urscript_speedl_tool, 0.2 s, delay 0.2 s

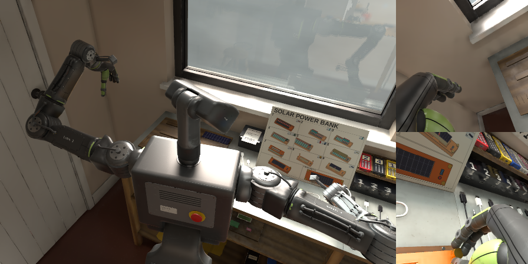R 579 957 720, 5 100 3, 84 -6 53, 7, tips 13 36 124, 24 59 125, 7 57 125, -10 43 56, -22 42 51. L -353 611 1071, 0 100 0, -24 0 -97, 96, tips 15 12 123, 21 -106 124, 4 -106 125, -13 -107 122, -28 -104 102. Base. Camera 1006, 2 62 79, 100 -3 0

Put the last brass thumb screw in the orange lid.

speedl(in_tool([0.010, 0.000, 0.001, 0.00, -0.09, 1.88]), a=5) # right
rq_move(255) # right
set_thumb([0.007, 0.005, 0.000]) # right
set_index([0.000, 0.000, 0.000]) # right
set_middle([0.000, 0.000, 0.000]) # right
set_ring([0.000, 0.000, 0.000]) # right
set_little([0.000, 0.000, 0.000]) # right
speedl(in_tool([0.000, 0.000, 0.000, 0.00, 0.00, 0.00]), a=5) # left
rq_move(0) # left
set_thumb([0.000, 0.000, 0.000]) # left
set_index([0.000, 0.000, 0.000]) # left
set_middle([0.000, 0.000, 0.000]) # left
set_ring([0.000, 0.000, 0.000]) # left
set_little([0.000, 0.000, 0.000]) # left
set_base([0.000, 0.000, 0.00])
